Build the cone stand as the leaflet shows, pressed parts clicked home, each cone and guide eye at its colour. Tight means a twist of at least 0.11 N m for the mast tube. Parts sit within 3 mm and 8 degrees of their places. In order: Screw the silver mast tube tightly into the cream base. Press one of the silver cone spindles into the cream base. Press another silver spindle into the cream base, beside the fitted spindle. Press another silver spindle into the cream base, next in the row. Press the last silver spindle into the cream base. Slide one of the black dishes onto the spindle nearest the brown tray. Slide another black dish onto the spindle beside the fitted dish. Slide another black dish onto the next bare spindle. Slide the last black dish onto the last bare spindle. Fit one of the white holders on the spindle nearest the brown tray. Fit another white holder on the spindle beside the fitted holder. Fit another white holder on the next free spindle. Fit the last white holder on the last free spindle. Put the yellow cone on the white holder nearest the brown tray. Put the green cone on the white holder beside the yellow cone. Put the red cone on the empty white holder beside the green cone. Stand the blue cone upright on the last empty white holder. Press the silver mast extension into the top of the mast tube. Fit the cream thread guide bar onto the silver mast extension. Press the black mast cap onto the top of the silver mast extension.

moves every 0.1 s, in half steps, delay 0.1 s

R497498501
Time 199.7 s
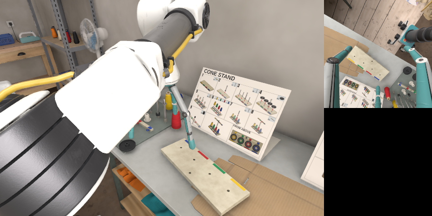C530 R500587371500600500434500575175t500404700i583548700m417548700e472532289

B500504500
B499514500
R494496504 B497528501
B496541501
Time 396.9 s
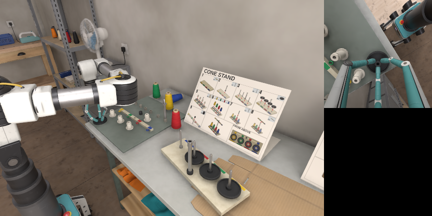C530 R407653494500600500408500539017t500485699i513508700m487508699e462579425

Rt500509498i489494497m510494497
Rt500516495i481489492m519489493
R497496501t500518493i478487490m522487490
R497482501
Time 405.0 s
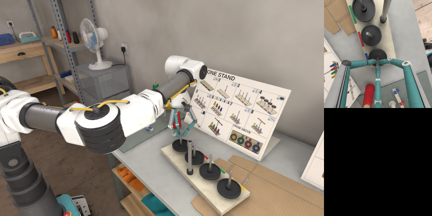C530 R514632427501600499403501524020t500482697i514508697m487508697e462570355

R477412533500504500500t500497501i504502501m495503501
R461444559499506502500e514478540
R447472583499508502500
R434492601500512500500
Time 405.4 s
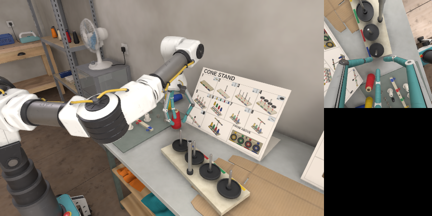C530 R510619433501600499403501526038t500475699i522513700m477513700e463566359

R428502612500514500500m501500500
R423506618502514501500
R422506620502514501500
R422508620502512501500
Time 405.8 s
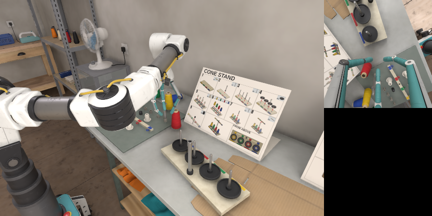C530 R498619452501600499406501534038t500475699i522513700m478513700e466565370

R423510618502512501500
R423520618502512501500
R425530615502514501500e504506588
R430544608502514501500
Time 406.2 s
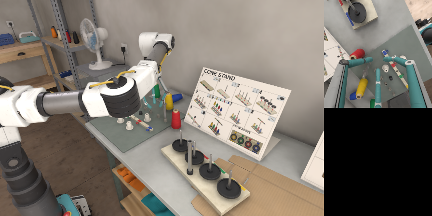C530 R485622473500600500409500541038t500475699i522513700m478513700e468565385

R436554596502514501500
R451564574502510501500
R468566549
R482556524
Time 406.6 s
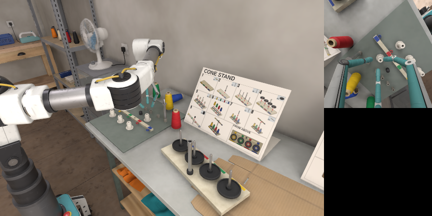C530 R476632488500600500412500547038t500475699i522513700m478513700e468568399

R491542509501502498500
R495528502
R496518500
R496512500
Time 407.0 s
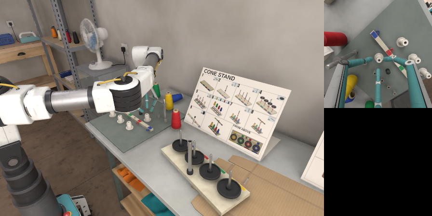C530 R474639490500600500412500548038t500475699i522513700m478513700e468572402

hold
R498500499
hold
hold
R495508502
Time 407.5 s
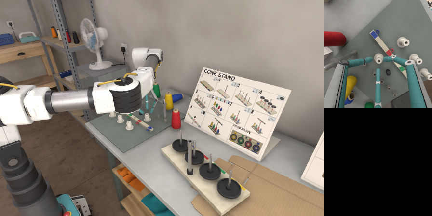C530 R474641490500600500412500548038t500475699i522513700m478513700e468573401

R490518502
R490530502
R493536501
R496536500
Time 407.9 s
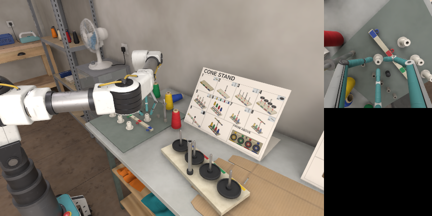C530 R473644491500600500412500548038t500475699i522513700m478513700e468574402

R496532500
R496518500
hold
R497500501
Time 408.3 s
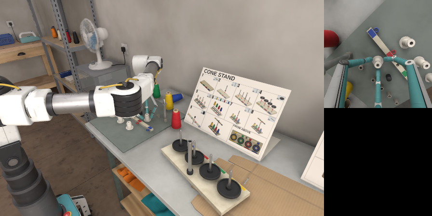C530 R473650491500600500412500548038t500475699i522513700m478513700e468576402

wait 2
Rt500505500i495497500m505497500
Ri491495500
Rt500505500i495498500m505497500
Rt500505500i496498500m505497500
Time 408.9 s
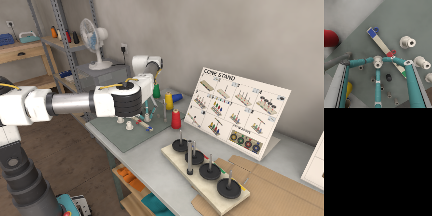C530 R473650491500600500412500548029t500479699i518510700m482511700e468577402

Rt500501500m501499500
Rt500505499i492495498m507496498
Rt500509497i487492495m512493495
Rt500510497i486492495m513492495
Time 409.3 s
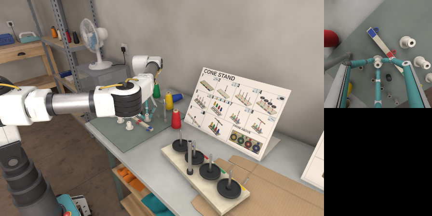C530 R473650491500600500412500548022t500482699i514508700m485509700e468577402

R497488501t500510496i487492495
R498474499
R499456497t500510497i487491495m513492495
R501442494
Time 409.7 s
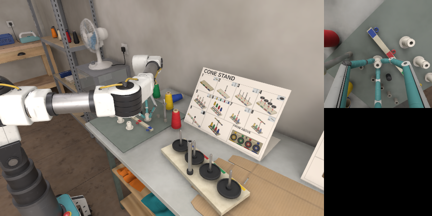C530 R473649491500600500412500548019t500483698i512508699m486508699e468576402

R505434485t500511497i486491494m514492495
R512430475
R523428456i486490494
R537426436t500512496m515491494
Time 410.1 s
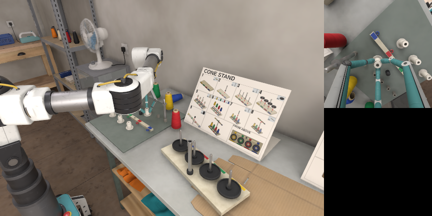C530 R475639488500600500412500548018t500483699i512508699m486508699e468572400

R550432413i485490494
R559440400i485489494
R564452391i485489493
R567462388t500513496i484489493m516490494
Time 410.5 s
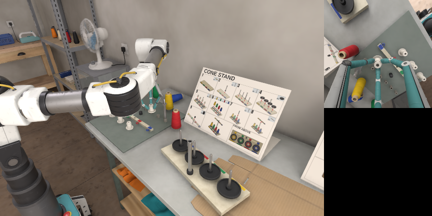C530 R483627475500600501412500548018t500483698i512508699m486508699e468568388

R568470386e489488417
R568474386497500501500i484488493m517490493
R569474384t500514496i483488493
R567474384
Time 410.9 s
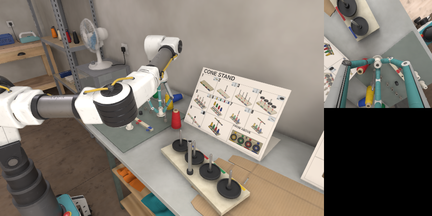C530 R495622456500600500412500548018t500483699i512508699m487508699e467566373

R569474384
R566474385
R568474386
R568474386499502497500
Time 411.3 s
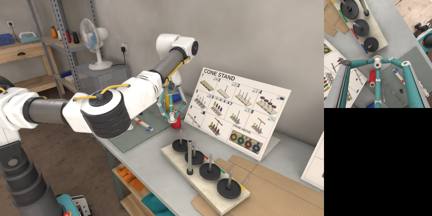C530 R507618436499600500412499548018t500483699i512507699m487508699e464565361

R569474384
R566474385
R567476384
R566478385498500499500
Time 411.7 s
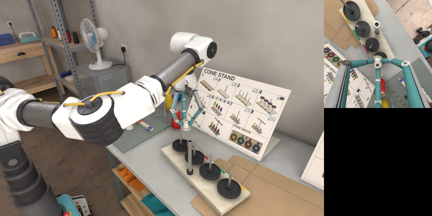C530 R520614416500600500413500549018t500483699i512507699m487508699e461564353

R569482384
R569486384i484487492m516489493
R569494384
R567498384
